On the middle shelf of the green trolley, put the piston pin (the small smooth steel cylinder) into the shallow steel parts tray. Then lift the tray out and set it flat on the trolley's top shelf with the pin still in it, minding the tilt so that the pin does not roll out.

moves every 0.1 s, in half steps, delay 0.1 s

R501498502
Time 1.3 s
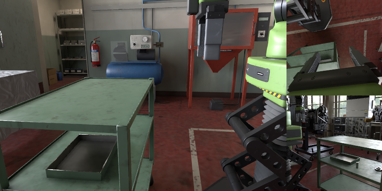C515 R535507358500600500485500401094e577406386

R503502500
R503510500e500514500
R504524502e501528502
R502538503e500542500
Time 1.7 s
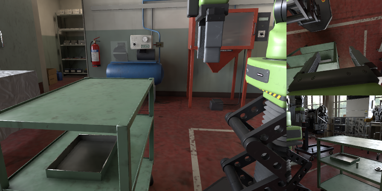C515 R535509358500600500485500401094e576407386

R501546502e498546497
R501550502e495548496
R501546502e499546498
R501542502e500546500
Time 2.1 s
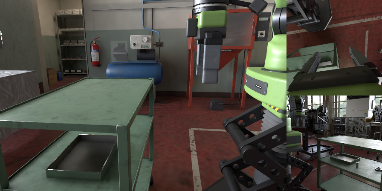C515 R535520358500600500485500401094e576419385

R503540500e500544500
R503538500e500542500
R501536502e500542500
R501540502e500544500
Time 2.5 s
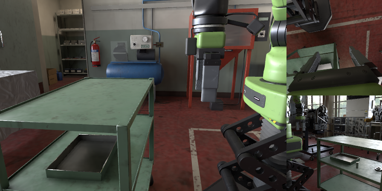C515 R535528358500600500485500401094e576426386

R501542502e500544500
R503540500e500544500
R503540500e502542499
R501538502e502542499
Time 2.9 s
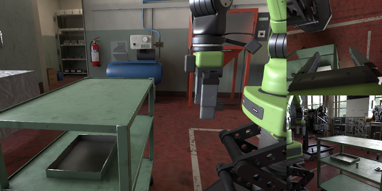C515 R535537358500600500485500401094e576435386

R501530502e504538502
R501518502e505528504
hold
hold
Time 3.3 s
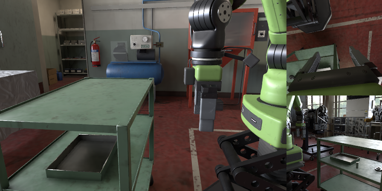C515 R535543358500600500485500401094e576443386

hold
hold
hold
R496510518500510503500
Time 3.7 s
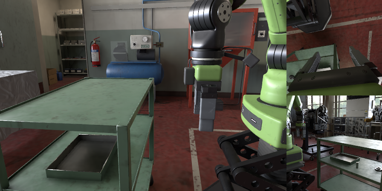C515 R534543358500600500485500401094e577443386

R487524536501524504497
R475540562499540506500
R468552579499550508494
R464560594498558511500
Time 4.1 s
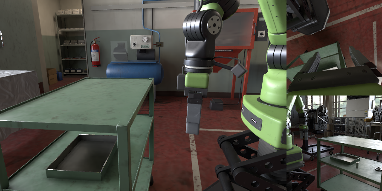C515 R530550367497600500464499407094e574444388

R462562598498562514491
R461562601496564515500
R463560600494564516500
R467560599493562517500
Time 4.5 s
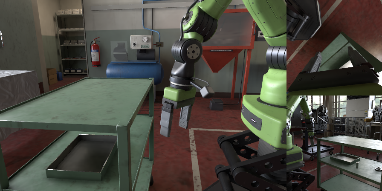C515 R522564388488599501427492432085e565450394

R468556596492560520495
R471552594490560524500
R472550591489560525500
R475548589485558528500
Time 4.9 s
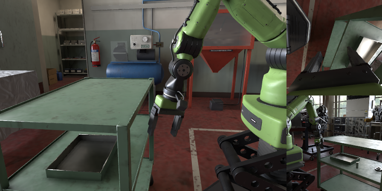C515 R515576407474597503407476471080e555458404

R475544586484556529495
R478538582482556530500
R478536579480554531500
R478534577479554532500
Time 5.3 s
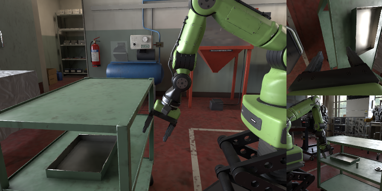C515 R509585425457590506411457514075e549467416

R480532576477552533496
R479528571476550535500
R478524569474550536500
R476522566473550534500
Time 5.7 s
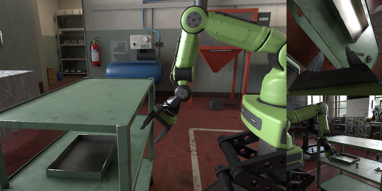C515 R504593443438578512440444557071e546483434

R475520565471548535496
R475518562471546538500e510566559
R475516562471546538500
R471512560469544536500
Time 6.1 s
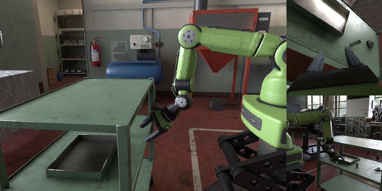C515 R499598456426564520479449584067e547496447

R470510561468542538496
R470510561466540539500
R467510560465540540500
R464508560463538538500
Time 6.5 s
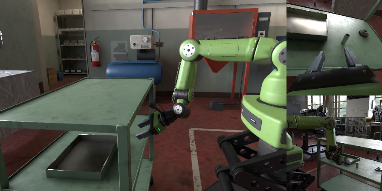C515 R493600468419551529513468594063e552506455

R465508557464536536497
R470504548471528528500
R477500533480518519500
R487498516490508510500
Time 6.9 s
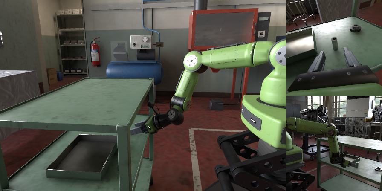C515 R486602479417540538540497592060e558518463

hold
hold
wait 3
R500494497
hold
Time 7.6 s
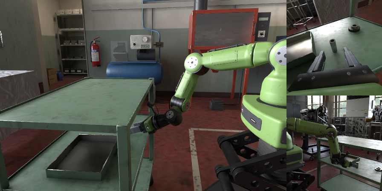C515 R485602480416539538542500591060e559521464

hold
hold
R487502506
R472508512500500500497
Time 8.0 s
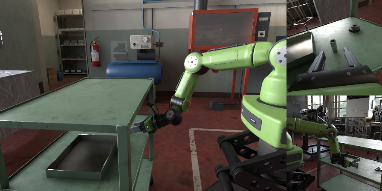C515 R484602480416539538542500591060e559520464

R460512519e491528484
R455512522
R453512524
R455510522
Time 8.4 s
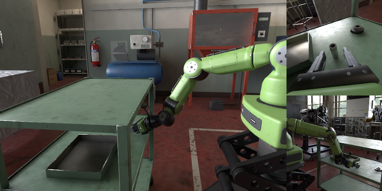C515 R475605484416539538542500591057e558526461

R462508519
R473506514
R486502508
hold
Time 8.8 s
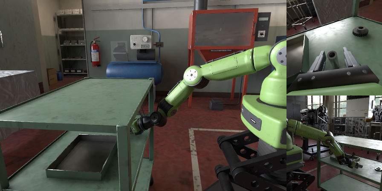C515 R468607488416539538542500591057e558534457

R500496500
R500496500501500502460
R500496500501500502460
R502498499500500500460
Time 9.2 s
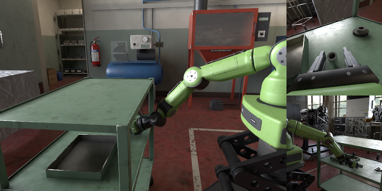C515 R468607488416539538542500591057e558535456

hold
hold
R502496499500500500460
R502496499500500500471
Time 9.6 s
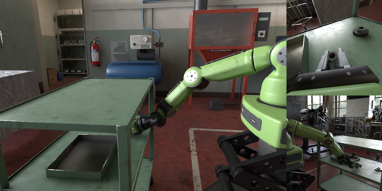C515 R468607488416539538542500591025e558535456

hold
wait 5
R500476500503500508500
R499454498508500514500
R492438486508496519500
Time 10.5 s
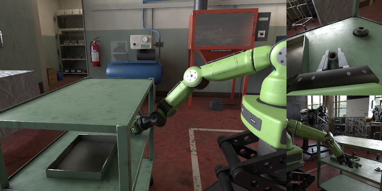C515 R468606488416537539542500591025e558534457

R484438467509492520500
R469458439505486514500e479486478
R459482411502480506500
R453492399501476502500
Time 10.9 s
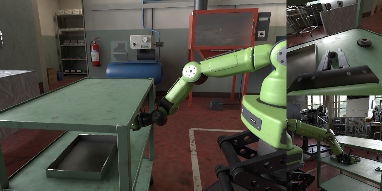C515 R464595481410525535537500593025e555529456

R454498398500476500500
R456498401500476500500
R461496407500478500500
R472496429500484500500
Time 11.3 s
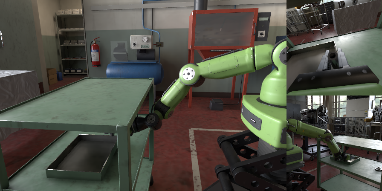C515 R454595460405524520520500598025e551531448

R482496454500488500500
R492496479
hold
hold
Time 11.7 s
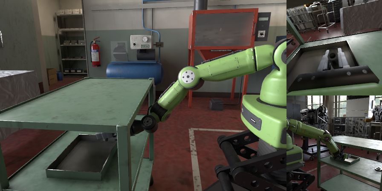C515 R450595449404524511511500599025e549532443

hold
R500498500
R500500500
R502514499499500491500e494498492
R503530500497500482500
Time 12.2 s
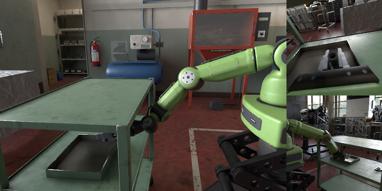C515 R450595449404525511511500599025e549533443

R503540500498500480500
R503542500497502482500
R504534499498500487500
R503522500498500494522
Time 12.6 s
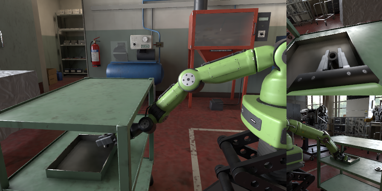C515 R450604449408538511511500599025e548535441

R503510500
hold
hold
hold
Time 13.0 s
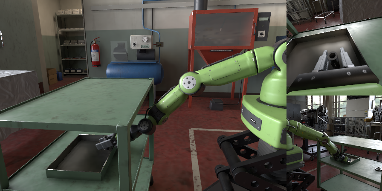C515 R450607449409539510511500599046e549537440

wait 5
R501498502
hold
hold
hold
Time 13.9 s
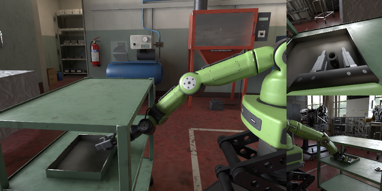C515 R450607449409539510511500599047e549538440

R520486498501500502500
R539476497
R555468498501500504500
R560466499501500504494
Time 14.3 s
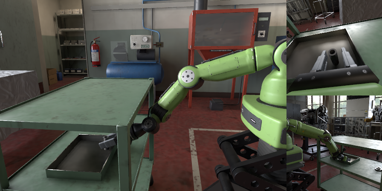C515 R455604448408538511511500599047e549532443

R557468518501500504500e505454531
R543474540500500503485
R518484563
R493492576
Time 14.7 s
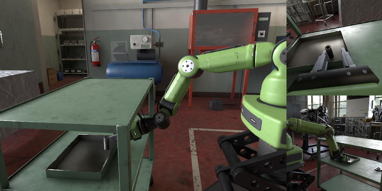C515 R465599454407536511512500599037e550522450

R479496564
R477498541
R487498519
hold
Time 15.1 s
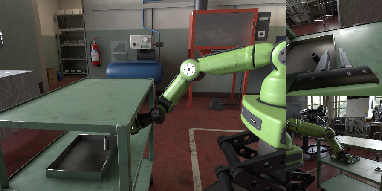C515 R461598465407536511511500599032e553526454

R501496502
hold
R499498498
R489510498499500496500
R477522502499500491500
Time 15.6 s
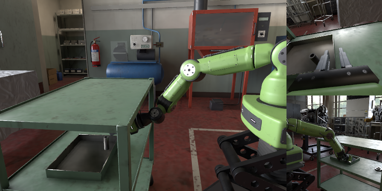C515 R461598466407536511512500599032e553526454

R471530504499500488500
R472532503499500488500
R478528501499500491500
R486522500
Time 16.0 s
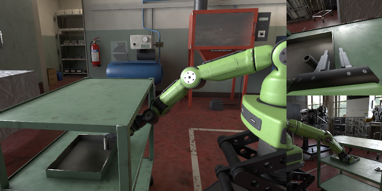C515 R455605466410543510511500599032e553535449

R494510502500500497500
hold
R502496499
R503498498500500500468
